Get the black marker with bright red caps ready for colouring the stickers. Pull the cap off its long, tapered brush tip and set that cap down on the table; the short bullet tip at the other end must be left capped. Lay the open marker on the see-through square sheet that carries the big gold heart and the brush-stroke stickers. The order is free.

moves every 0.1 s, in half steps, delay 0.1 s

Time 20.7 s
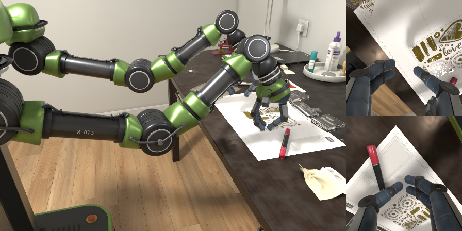C528 R570606430498600505410496543010t500485644i512512646m488513646e486595410 L557597475492599493591505459035t500527645i512475646m488475646e469583486

R547502446
R542508452498500500500t500499500i500501500
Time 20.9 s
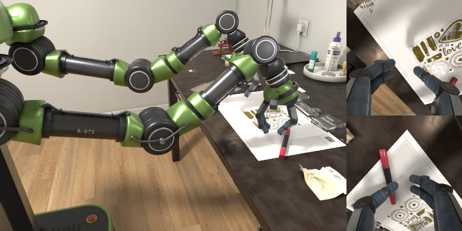C528 R574606425497600504410496543023t500479645i512519647m488519646e488593408 L557597475492599493591505459035t500527645i512475646m488475646e469583486

R532516462498500500500
R519526475
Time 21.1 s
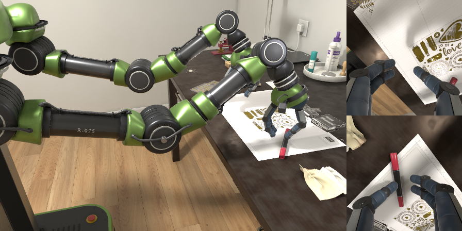C528 R578607421497600503410496543024t500479645i512520647m488520646e489590405 L557597475492599493591505459035t500527645i512475646m488475646e469583486

R509532488
R502534496
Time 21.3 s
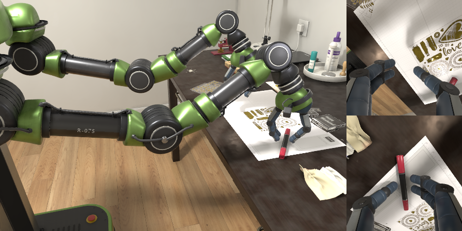C528 R579609419497600503410496543024t500479645i512519647m488520646e490589404 L557597475492599493591505459035t500527645i512475646m488475646e469583486

R498530498
R498524500
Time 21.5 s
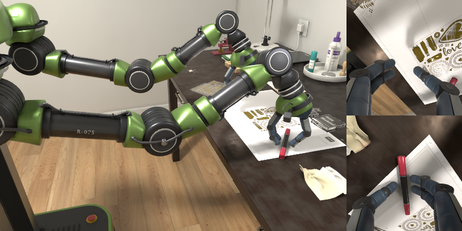C528 R580612419497600503410496543024t500479645i512519647m488520646e490591403 L557597475492599493591505459035t500527645i512475646m488475646e469583486

R498516500
R498510500
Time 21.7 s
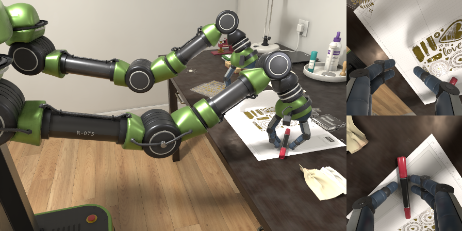C528 R580614419497600503410496543024t500479645i512519647m488520646e489592403 L557597475492599493591505459035t500527645i512475646m488475646e469583486

hold
R496500500
